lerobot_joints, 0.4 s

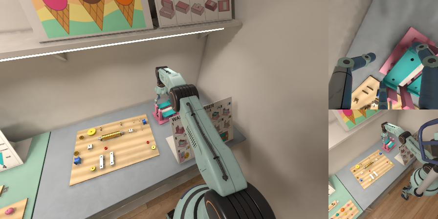R joints 8 70 34 2 66 166, 726 -95 97, 11 1 -99, -99 -9 -11, 96, tips 0 -26 147, 62 35 149, -62 35 149. Torso joints 322. Base. Camera 41 178 754, 63 -28 -72, -40 -91 0
{"j1.pos": 7.9, "j2.pos": 69.9, "j3.pos": 34.2, "j4.pos": 2.2, "j5.pos": 65.7, "j6.pos": 165.9, "grip.pos": 68, "thumb_x.pos": 0.0, "thumb_y.pos": -26.3, "thumb_z.pos": 146.6, "index_x.pos": 61.8, "index_y.pos": 35.1, "index_z.pos": 149.0, "middle_x.pos": -62.3, "middle_y.pos": 34.6, "middle_z.pos": 148.6, "t1.pos": 321.8, "forward.pos": 0.0, "left.pos": 0.0, "turn_left.pos": 0.0}

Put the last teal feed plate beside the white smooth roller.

{"j1.pos": 7.9, "j2.pos": 70.5, "j3.pos": 34.3, "j4.pos": 2.2, "j5.pos": 65.1, "j6.pos": 165.9, "grip.pos": 57, "thumb_x.pos": 0.0, "thumb_y.pos": -26.2, "thumb_z.pos": 146.7, "index_x.pos": 54.9, "index_y.pos": 34.4, "index_z.pos": 150.2, "middle_x.pos": -56.4, "middle_y.pos": 34.4, "middle_z.pos": 149.9, "t1.pos": 321.7, "forward.pos": 0.0, "left.pos": 0.3, "turn_left.pos": 0.0}
